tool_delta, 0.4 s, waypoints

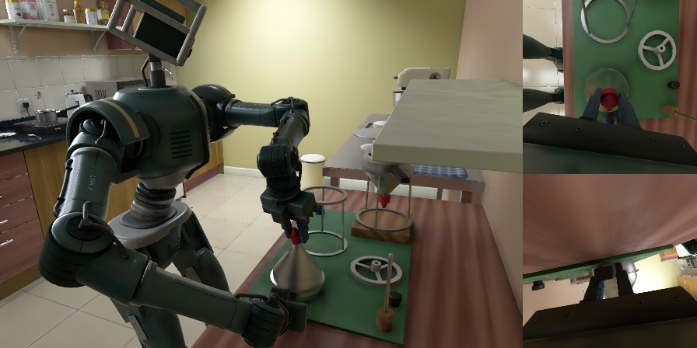R 42 508 646, 25 50 83, -96 -1 30, 20. L 70 387 736, 22 93 30, 81 0 -59, 29. Base. Camera 533, -1 31 95, 100 3 0

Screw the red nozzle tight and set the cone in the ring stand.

R500500500500500500480 L506500504500474500493 B500500500
